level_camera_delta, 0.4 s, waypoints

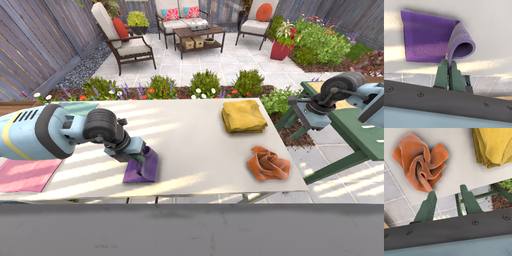R 403 421 322, -9 100 1, 5 -1 100, 47. L -199 468 217, 18 98 0, 98 -18 -1, 5. Base. Head 0 52. Camera 1362, 0 78 62, 100 0 0

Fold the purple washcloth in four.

R500501500500500500500 L463522500500500487499 E501500
